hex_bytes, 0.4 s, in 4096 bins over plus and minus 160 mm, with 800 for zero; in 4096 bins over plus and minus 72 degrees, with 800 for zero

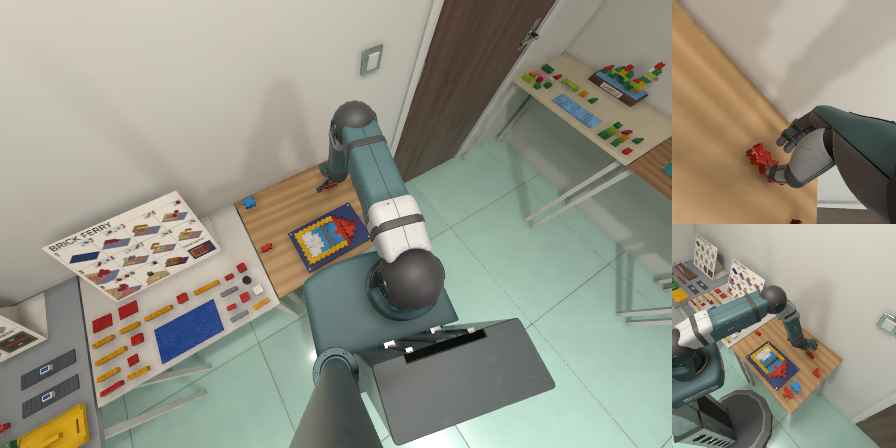R -36 941 659, 11 99 9, -44 -3 90, 32, tips 15 24 124, 21 70 126, 4 70 126. Base. Camera 994, 0 91 42, 100 0 0

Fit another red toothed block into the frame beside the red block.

8377F6971800800800AC4800800800800800800800800800800800800
